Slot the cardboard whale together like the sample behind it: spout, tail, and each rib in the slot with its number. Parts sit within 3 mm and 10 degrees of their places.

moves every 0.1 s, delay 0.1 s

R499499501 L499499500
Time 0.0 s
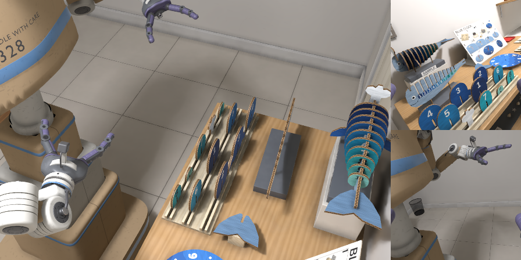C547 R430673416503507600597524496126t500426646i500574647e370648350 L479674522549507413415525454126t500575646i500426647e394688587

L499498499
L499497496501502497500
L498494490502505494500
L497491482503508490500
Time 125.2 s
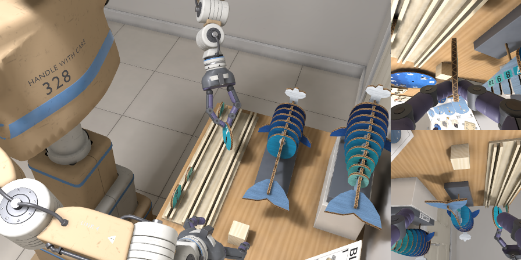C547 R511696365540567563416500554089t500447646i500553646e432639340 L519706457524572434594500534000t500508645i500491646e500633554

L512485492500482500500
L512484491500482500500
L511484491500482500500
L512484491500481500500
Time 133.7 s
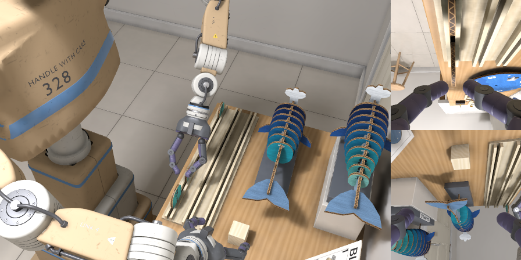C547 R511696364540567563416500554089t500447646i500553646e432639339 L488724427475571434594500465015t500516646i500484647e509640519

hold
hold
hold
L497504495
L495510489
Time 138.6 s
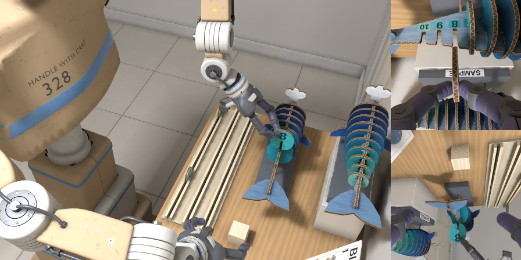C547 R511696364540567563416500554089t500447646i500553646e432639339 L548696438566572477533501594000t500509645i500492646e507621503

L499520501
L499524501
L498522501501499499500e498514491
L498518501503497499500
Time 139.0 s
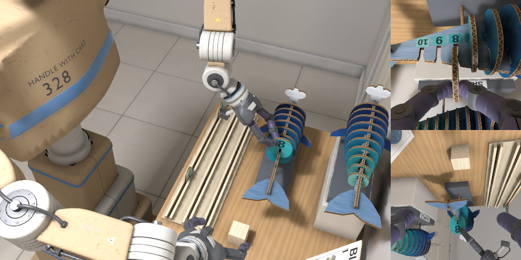C547 R511696364540567563416500554089t500447646i500553646e432639339 L548706438565572476533501594000t500509645i500492646e507627501

L498514499504494499500
L498514499506492498500
L498510500505492498500
L498508501504494498500
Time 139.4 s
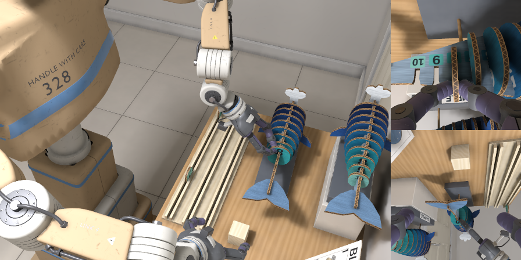C547 R511696364540567563416500554089t500447646i500553646e432639340 L547712438568572487525494597000t500509646i500492646e504632491

hold
L499500501501499500500
hold
hold
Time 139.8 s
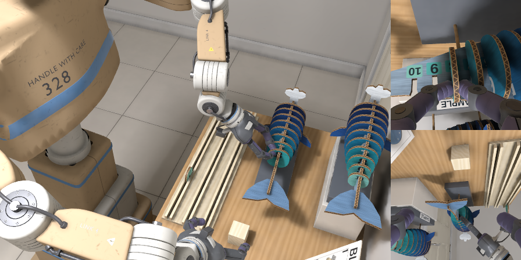C547 R511696364540567563416500554089t500447646i500553646e432639340 L547714438570571492521491597000t500509646i500492646e503633488

L499499502t500490495i500513494
Lt500497498i500505498
Lt500501500i500499500
Lt500503500i500497500
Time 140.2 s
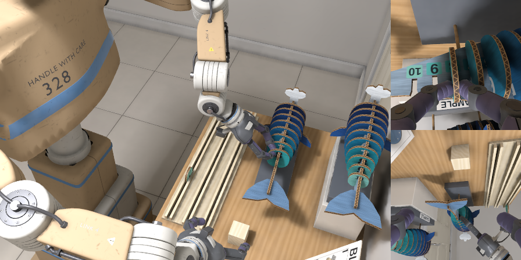C547 R511696364540567563416500554089t500447646i500553646e432639340 L547714438570571492521491597002t500510646i500492646e503633488

Lt500503500i500497500
hold
Lt500502500
Li500499500
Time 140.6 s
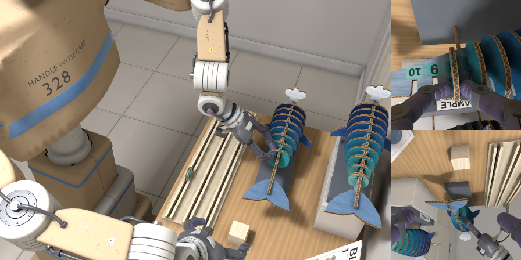C547 R511696364540567563416500554089t500447646i500553646e432639340 L547714438569571492521491597007t500512645i500489646e503633488

Lt500502500
hold
Lt500502501
Lt500503501
hold
L498498502
L494493503
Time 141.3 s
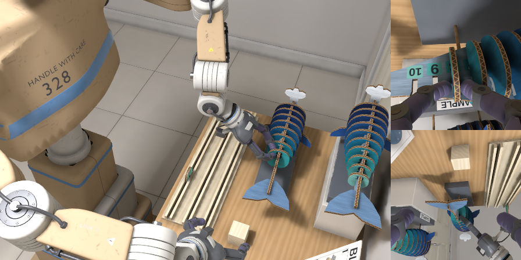C547 R511696364540567563416500554089t500447646i500553646e432639340 L547714437570571492521491597008t500513645i500488646e503633488

L488487504t500505501i500498500
L485487510500504500500t500503501i500497500
L484490517500509500500t500501500
L488497524499514501500
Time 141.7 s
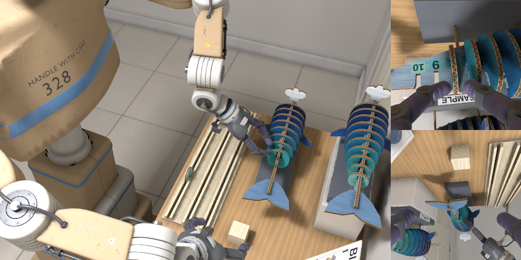C547 R511696364540567563416500554089t500447646i500553646e432639340 L542710440569571489525491596014t500517646i500486646e505630494

L491503528499516501500e514493549
L492507531500518501500e511494556
L492506530500518501500e507496560
L492506530499518502500e502501568
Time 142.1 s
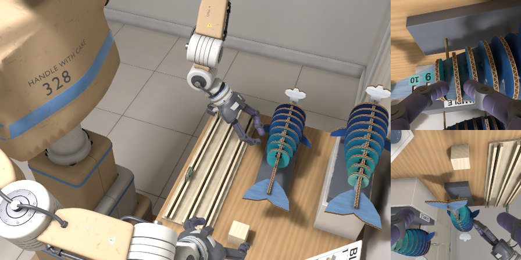C547 R511696364540567563416500554089t500447646i500553646e432639339 L538712451564572472547492588015t500517646i500485646e509628516

L492506529499518502500e495509571
L493505529499519501500e486517571
L493505529498519501500e480519568
L494505529498519501500e476517557
